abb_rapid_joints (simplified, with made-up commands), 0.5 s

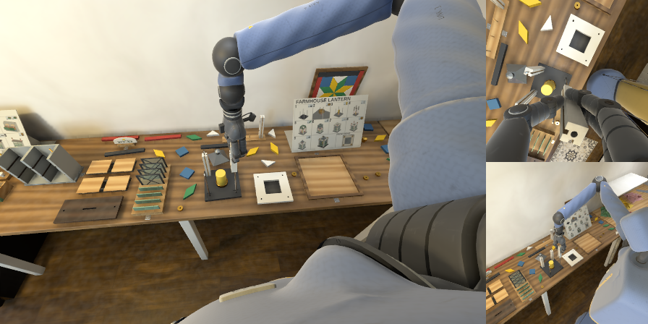R joints 109 43 -118 123 -71 4 -14, 623 -222 305, -2 0 -100, -100 -3 2, 7, tips 0 -15 176, 15 6 177, -15 22 178. Torso joints 879. Base. Camera 127 -38 889, 58 -26 -77, -40 -91 0
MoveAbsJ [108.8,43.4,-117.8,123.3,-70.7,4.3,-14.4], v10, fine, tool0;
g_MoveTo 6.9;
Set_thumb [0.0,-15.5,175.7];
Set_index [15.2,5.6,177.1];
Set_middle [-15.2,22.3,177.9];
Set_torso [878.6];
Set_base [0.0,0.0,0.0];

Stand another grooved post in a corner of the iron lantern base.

MoveAbsJ [108.1,43.3,-117.7,121.6,-70.7,6.2,-16.8], v20, fine, tool0;
g_MoveTo 0.0;
Set_thumb [0.0,-3.4,170.7];
Set_index [15.2,4.7,176.1];
Set_middle [-15.2,4.2,170.8];
